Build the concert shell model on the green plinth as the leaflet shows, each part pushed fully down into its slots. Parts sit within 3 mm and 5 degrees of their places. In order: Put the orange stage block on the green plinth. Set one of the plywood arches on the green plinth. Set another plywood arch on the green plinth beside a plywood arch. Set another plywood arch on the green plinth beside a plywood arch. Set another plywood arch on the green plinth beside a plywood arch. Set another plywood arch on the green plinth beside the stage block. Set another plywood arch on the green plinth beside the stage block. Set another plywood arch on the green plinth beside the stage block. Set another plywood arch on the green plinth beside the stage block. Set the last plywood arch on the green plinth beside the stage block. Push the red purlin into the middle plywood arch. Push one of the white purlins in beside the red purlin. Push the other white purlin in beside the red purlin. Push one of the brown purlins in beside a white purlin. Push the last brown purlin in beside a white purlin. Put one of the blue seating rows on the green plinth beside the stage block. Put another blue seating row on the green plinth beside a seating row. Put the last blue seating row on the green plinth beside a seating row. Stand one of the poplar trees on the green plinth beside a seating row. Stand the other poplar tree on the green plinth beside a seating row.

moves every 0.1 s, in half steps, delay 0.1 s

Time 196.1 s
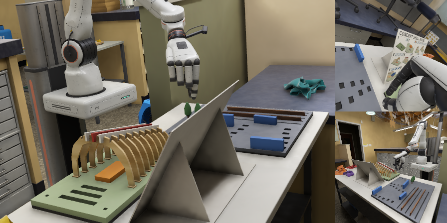C517 R516594612501600492511492401000t521552676i523581678m509562605r486557594l470556585e427476682

R584522560504528492500
R582522560504526492500
R582524560502526493500
R581524558502526493500
R581524558502526493500
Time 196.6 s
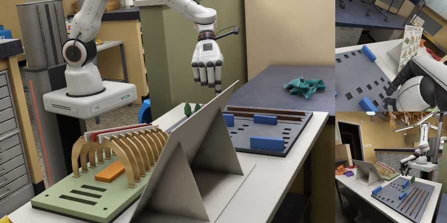C517 R540601628505600492483493402000t521552676i523581678m509562605r486557594l470556585e450487684

R579526559500526494500
R579526559500526494500
R579528559501526491500
R581532558501526491500
R576534554500524494500
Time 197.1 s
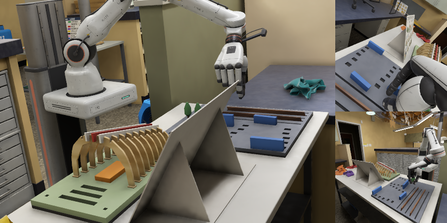C517 R563609645509599490457495410000t521552676i523581678m509562605r486557594l470556585e472508689

R567536548500522494500
R557536541500520494500
R541534529500514494500
R526532517498510494500
R512518505499506496500
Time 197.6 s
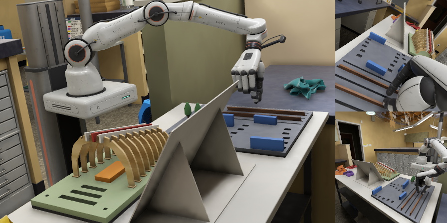C517 R578619655510599486441495419000t521552676i523581678m509562605r486557594l470556585e486533693

R503504501
hold
hold
hold
hold
R497496497
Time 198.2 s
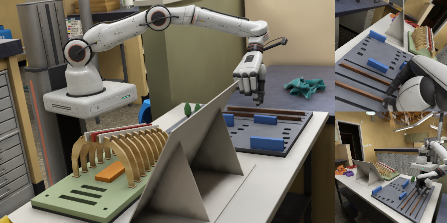C517 R578620655511598487441496420000t521552676i523581678m509562605r486557594l470556585e486535693

R497494497
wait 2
R497498499
hold
R496502499
R496512499502500499500
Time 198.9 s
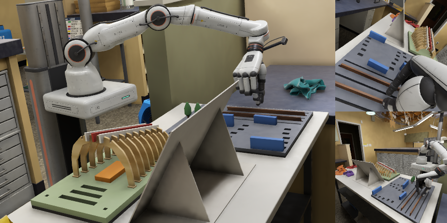C517 R578620655511598487441496420000t521552676i523581678m509562605r486557594l470556585e486534693

R496522499
R496526499
R496524501
R498520501
R497512499
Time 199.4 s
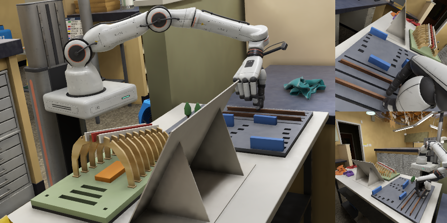C517 R578626655511599487441496420000t521552676i523581678m509562605r486557594l470556585e487537693

R497502499
hold
hold
hold
hold
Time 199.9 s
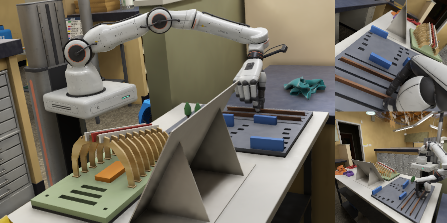C517 R578628655511599487441496420000t521552676i523581678m509562605r486557594l470556585e487538693

hold
R496498501
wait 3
Rt500504500i500495500
hold
Rt500504500i501494500
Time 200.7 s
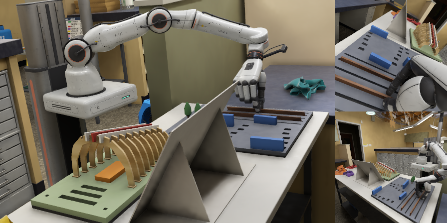C517 R578628655511599487441496419000t521554677i523579679m509562605r486557594l470556585e487537693

Rt500502499i500496498
Rt501506498i501493497m500500497r500500497l501500498
Rt501510497i502490496m500499495r500500496l501501496
R497498499t501510497r500500496
Rt501510497m500500495r500500496l501501496
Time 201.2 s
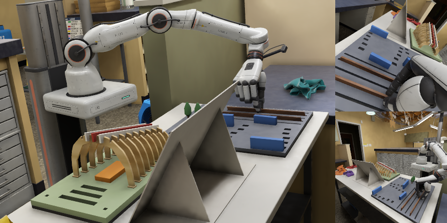C517 R578628655511599487441496419000t521555676i523577678m509561601r486557591l470556582e487537693

Rm500500495r500500496l501501497
Rr500500496l501501497
Rm500500496r500501496l500501497
R496492501m500500496r500501496l500500497
R496480501499500498500m500500496r499501496l500501497
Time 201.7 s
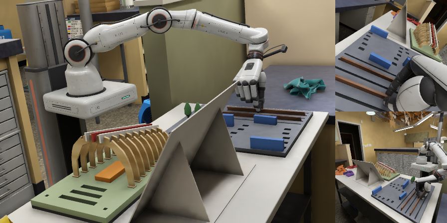C517 R578628655511599487441496420000t521555676i523577678m509561595r486558585l470558576e487537693

R489468491499496498500m500501496r499501496l500501497
R473458475503488501500
R455456457503482503500m500502498r500502498l500501498
R443460445503478503500
R435468439505474503500
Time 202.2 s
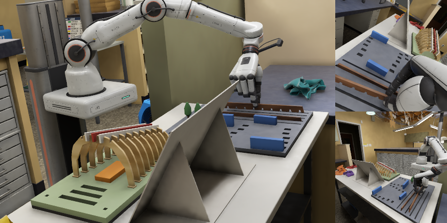C517 R571619648512599490450497414000t521555676i524577678m509563590r486559580l469559573e478517689

R427470433505474503500r499502499
R422470430504472505500
R423470428502472506500
R425472427502472506500
R425474429504472505500
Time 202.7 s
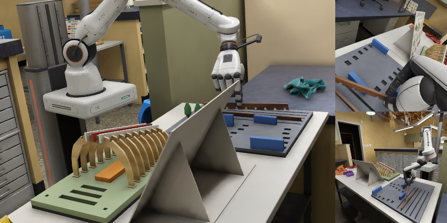C517 R551612630510599497475500403000t521555676i524577678m509564590r485561579l469560572e459494681

R423476430502474506500
R423476428502474506500
R423476428502472506500
R425476427502472506500
R425476427500472506500
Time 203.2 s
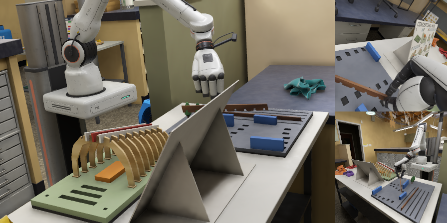C517 R530606610505600502503502400000t521555676i524577678m509564590r485561579l469560572e440483675

R425478427500472506500
R425478429502472506500
R425478429502472506500
R423478430500472506500
R425478429500472506500
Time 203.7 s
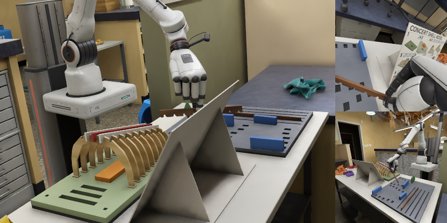C517 R509600590497600504530505405000t521555676i524577678m509564590r485561579l469560572e427478671

R428480432499472504500
R432482436497474505500
R435484441498476507500
R437484440498476507500
R435486441499476504500
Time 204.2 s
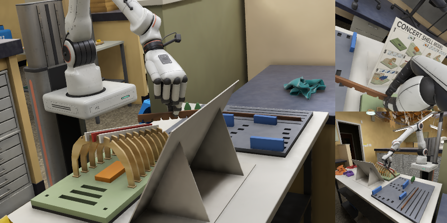C517 R490596572490599503553507415000t521555676i524577678m509564590r485561579l469560572e420478667

R432486437499476504500
R432488437497474505500
R432490437497474505500
R432494437498474507500
R446502450497478505500
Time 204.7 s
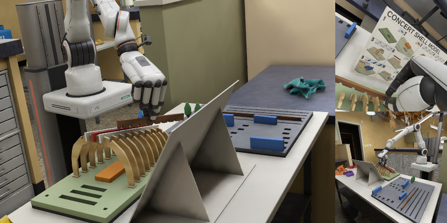C517 R471593555485599499571510430000t521555676i524577678m509564590r485561579l469560572e416480658

R463510468497484503500t502510497m500500499
R481508485499492503500
hold
hold
hold
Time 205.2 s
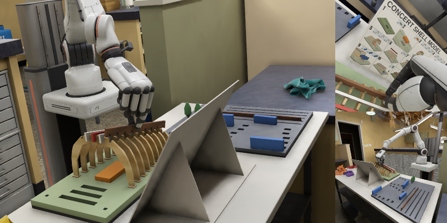C517 R464595548483598496578511438000t522555676i524577678m509564589r485561579l469560572e415482654

hold
hold
hold
R499500504
hold
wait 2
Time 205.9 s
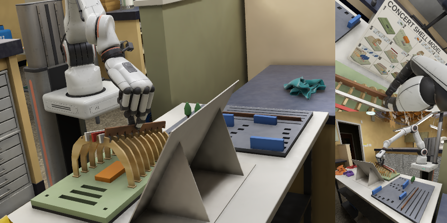C517 R464595548483598496577511438000t522555676i524577678m509564589r485561579l469560572e415482654

R500498500500498500500
R500500500502496499500
R500502500
R498502501
R499504503
R499508503
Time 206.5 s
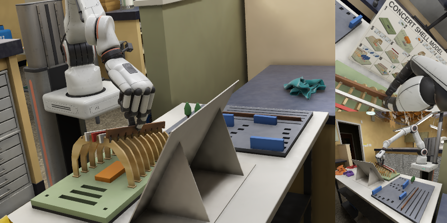C517 R465596548483598497579512439000t522555676i524577678m509564589r485561579l469560572e415482653

R501510502
R500510500
R500508500
R497504503
R497502505
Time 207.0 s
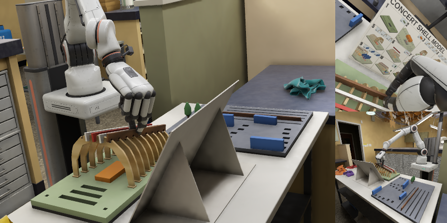C517 R465599548483598497578512439000t522555676i524577678m509564589r485561579l469560572e416483652

R499500503
R501502502
hold
R499500503
hold
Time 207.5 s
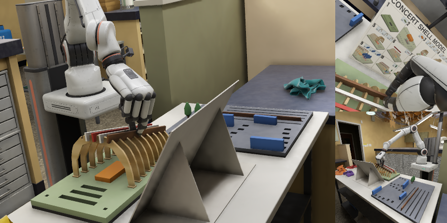C517 R465600548483598497578512439000t522555676i524577678m509564589r485561579l469560572e416483652

hold
Rt501506498i500494498
Rt500501500i500499500
Rt500499500i500501500
Rt500498500i500501500
Rt500498500i500502500
Rt500498500i500503500
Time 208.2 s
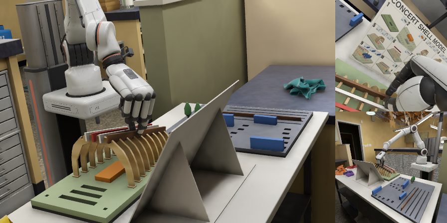C517 R465600548483598497578512439000t521553677i523579679m509564589r485561579l469560572e416483652

Rt501498500
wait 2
Rt500498500
Rr501500500l499500500
hold
R499494503t500498500
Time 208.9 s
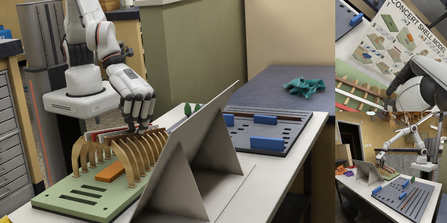C517 R465600548483598497578512439000t522551676i523581679m509564589r486561579l468560572e416483652

R499486503
R499480503t500498501r499500500l501500500
R499478503t500500501i500501500m500499503r499499502l501499502
R498480501t499501500r500496505l501499504
Ri499501500m500498510r500497508l502497507
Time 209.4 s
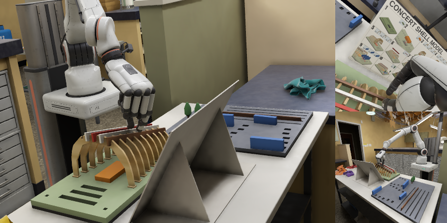C517 R465595548483598497579512439001t522550677i523582679m509563591r486559582l468559574e415482654

Rm500499506r500499505l502496506
R501498502m500497507r500500503l501498506
Rm500498505r500500503l501499505
R502492506500502500500i500498499m500501507r500499507l500500504
R511484513500506500500t501504499i501494498m500502504r500500504l501500502
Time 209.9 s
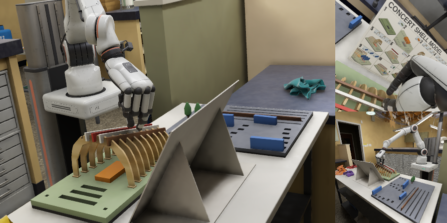C517 R465595548483598497578512439000t521551676i523582678m509560602r486557590l470555583e415482654

R527480525499512498500t500499500i500499500m499502503r500500503l500500501
R548488546501522496500t500503499i500497499m500501500
R563498562501528496500t501505499i501495499m500500496r500501497l500501497
R569504566501528496500t501508498i501492497r500500496l501501496
R565506561499528496500m500500495r500500496
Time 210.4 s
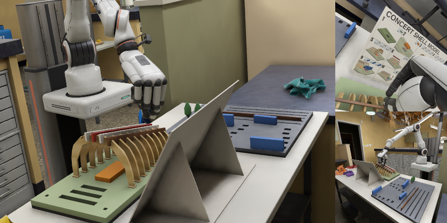C517 R479593561486599501564509424000t522556675i524575676m509562601r486558590l470556582e418479663

R563508560501528496500t499496502i499506502m500500503r500500503l500500502
R562508558500526494500m500500503r500500503
R560512559500526494500m500499504
R563514560498528494500t500499500m500500503r500500502l501499502
R567514565498530494500
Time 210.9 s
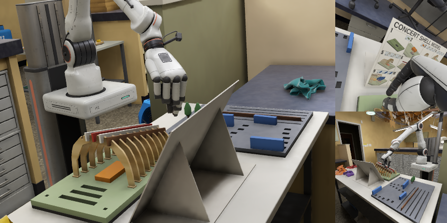C517 R497596577492600503543506410000t521552677i523580678m509561605r486557593l469556584e423478669

R572514568498530494500
R574516569498532494500
R577518570498532494500
R575520571498532494500
R575518571498532494500
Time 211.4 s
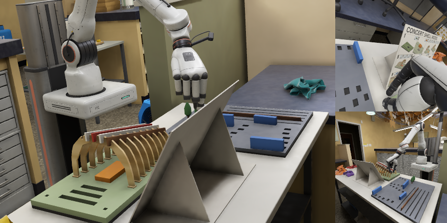C517 R519601596499600502514502401000t521552677i523580678m509562606r486557594l470555585e435481672

R577520572498534494500
R578520574498534494500
R575522573498532494500
R575522571496530495500
R575522571497532497500
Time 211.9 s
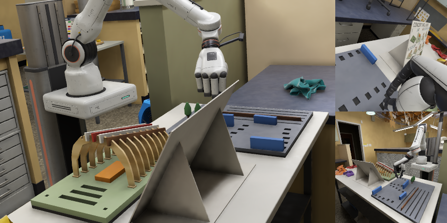C517 R541607616505600498481499402000t521552677i523580678m509562606r486557594l470555585e454491677

R575522573497532497500
R577526572497532497500
R574528569497530497500
R570530564498530494500
R564530557498526494500
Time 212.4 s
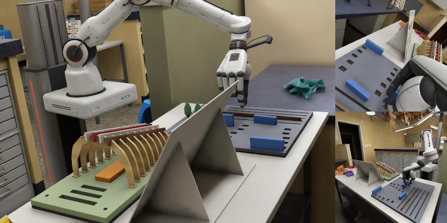C517 R563614635506599492451496413000t521552677i523580678m509562606r486557594l470555585e475513684

R547530544499522496500
R530528528499514498500
R514518510499506498500
hold
R499496498
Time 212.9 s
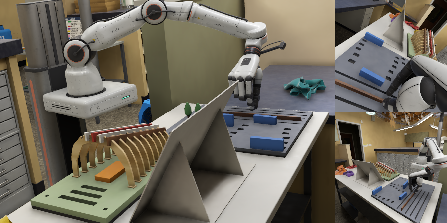C517 R570620642506599489441495420000t521552677i523580678m509562606r486557594l470555585e483528687

R497496499502500499500
hold
hold
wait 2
R497498499
R497496497
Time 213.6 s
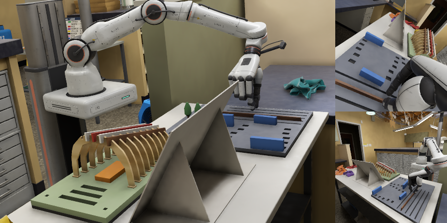C517 R570620642507599489441495419000t521552677i523580678m509562606r486557594l470555585e483528686

R497496497
hold
hold
R498508501
R498520501
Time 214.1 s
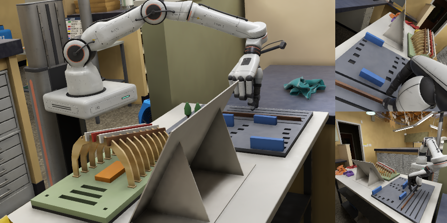C517 R570621641507599489441495419000t521552677i523580678m509562606r486557594l470555585e483528686

R498528501
R497524499
R497520499
R496516499
R496508501
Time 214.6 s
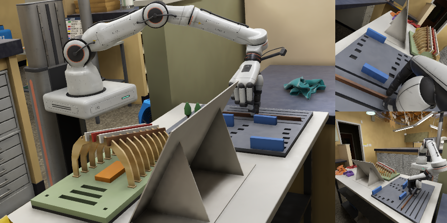C517 R570628641506599489441495419000t521552677i523580678m509562606r486557594l470555585e485531686

hold
hold
Rt500503500i500497500
Rt500505500i500495500
Ri501494500
Rt500502499i500497499
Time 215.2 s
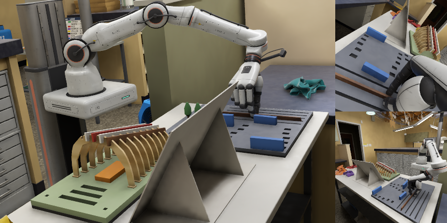C517 R570628641507599490441495419000t521554677i523579679m509562606r486557594l470555585e484531686

Rt501505498i501494497m500500498r500500498l500501498
Rt501509497i502491496m500499495r500500496l501500496
Rt501510497i502490497r500500496l501501496
Rm500500495r500500496l501501496
Ri501490497m500500495r499500496l501501496
